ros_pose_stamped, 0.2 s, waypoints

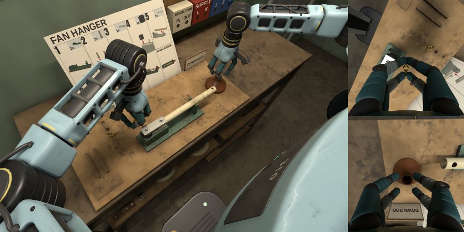R 449 -335 96, 0 -1 -100, 3 100 -1, 25, tips 19 -21 131, 19 21 131, -19 21 131, -19 -21 131. L 458 54 119, -5 9 -99, 87 49 0, 0, tips 19 6 130, 19 -5 131, -19 -7 131, -19 7 130. Base. Camera 161 178 625, 39 -38 -84, -65 -76 5
right_pose: {position: {x: 0.4487, y: -0.3350, z: 0.0955}, orientation: {x: 0.015, y: 1.000, z: -0.006, w: 0.002}}
right_gripper: {position: 0.0251}
right_thumb: {thumb_x: 0.0186, thumb_y: -0.0206, thumb_z: 0.1311}
right_index: {index_x: 0.0186, index_y: 0.0208, index_z: 0.1312}
right_middle: {middle_x: -0.0186, middle_y: 0.0210, middle_z: 0.1313}
right_ring: {ring_x: -0.0186, ring_y: -0.0210, ring_z: 0.1312}
left_pose: {position: {x: 0.4576, y: 0.0536, z: 0.1189}, orientation: {x: -0.503, y: -0.863, z: -0.027, w: 0.044}}
left_gripper: {position: 0.0000}
left_thumb: {thumb_x: 0.0186, thumb_y: 0.0058, thumb_z: 0.1298}
left_index: {index_x: 0.0186, index_y: -0.0048, index_z: 0.1306}
left_middle: {middle_x: -0.0186, middle_y: -0.0068, middle_z: 0.1306}
left_ring: {ring_x: -0.0186, ring_y: 0.0070, ring_z: 0.1305}
base: {forward: 0.0000, left: 0.0000, turn_left: 0.000}

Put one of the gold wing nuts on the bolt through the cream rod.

right_pose: {position: {x: 0.4487, y: -0.3350, z: 0.0956}, orientation: {x: 0.015, y: 1.000, z: -0.005, w: 0.001}}
right_gripper: {position: 0.0252}
right_thumb: {thumb_x: 0.0186, thumb_y: -0.0208, thumb_z: 0.1312}
right_index: {index_x: 0.0186, index_y: 0.0208, index_z: 0.1315}
right_middle: {middle_x: -0.0186, middle_y: 0.0214, middle_z: 0.1316}
right_ring: {ring_x: -0.0186, ring_y: -0.0213, ring_z: 0.1313}
left_pose: {position: {x: 0.4593, y: 0.0134, z: 0.1273}, orientation: {x: -0.225, y: -0.973, z: -0.013, w: 0.051}}
left_thumb: {thumb_x: 0.0186, thumb_y: -0.0039, thumb_z: 0.1250}
left_index: {index_x: 0.0186, index_y: 0.0119, index_z: 0.1214}
left_middle: {middle_x: -0.0186, middle_y: 0.0102, middle_z: 0.1215}
left_ring: {ring_x: -0.0186, ring_y: -0.0102, ring_z: 0.1214}
base: {forward: -0.0001, left: 0.0001, turn_left: 0.000}
